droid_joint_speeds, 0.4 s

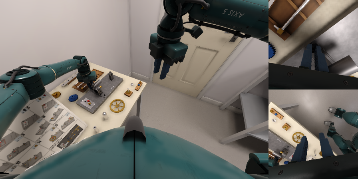R joints 101 33 -83 109 -76 99 -40, 395 -93 343, -1 1 -100, -88 -47 1, 28. L joints 72 26 -95 37 -87 73 19, 589 304 40, -7 -2 -100, 13 -99 1, 8. Torso joints 489. Base. Head 0 50. Camera 107 0 592, 64 0 -77, 0 -100 0

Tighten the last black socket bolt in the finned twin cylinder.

[0.00, 0.00, 0.00, 0.00, 0.00, 0.00, 0.00, 0.75, 0.02, 0.16, -0.07, 0.19, 0.17, -0.16, 2.19, 0.79, 0.000, 0.000, 0.000, 0.000, 0.00, 0.00]
